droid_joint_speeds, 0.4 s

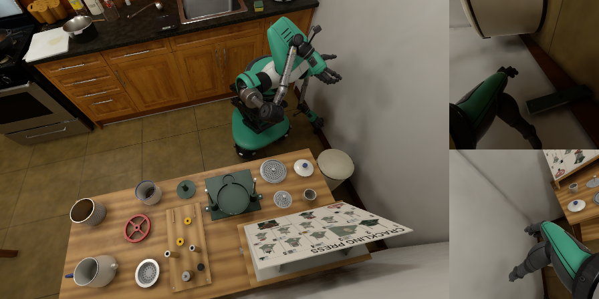R joints 132 10 -38 117 60 -115 149, 451 73 1102, 37 86 -37, 84 -47 -27, 96, tips 15 -12 123, 21 106 124, 4 106 125, -13 107 122, -28 104 102. L joints -1 43 -42 68 -83 -56 93, 265 473 230, 25 76 -59, -95 31 0, 96, tips 15 36 107, 21 -129 107, 4 -130 108, -17 -142 101, -31 -125 83. Torso joints 17. Base. Camera 911 -718 1762, -47 18 -86, 49 87 -9

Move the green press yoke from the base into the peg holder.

[0.00, 0.00, 0.00, 0.00, 0.00, 0.00, 0.00, 0.00, 0.000, 0.000, 0.000, 0.000, 0.000, 0.000, 0.000, 0.000, 0.000, 0.000, 0.000, 0.000, 0.000, 0.000, 0.000, 0.00, 0.00, 0.00, 0.00, 0.00, 0.00, 0.00, 0.18, 0.000, -0.059, 0.040, -0.013, 0.058, 0.041, 0.003, 0.214, -0.071, 0.015, 0.251, -0.036, 0.019, 0.194, 0.022, 0.000, 0.000, 0.000, 0.000]
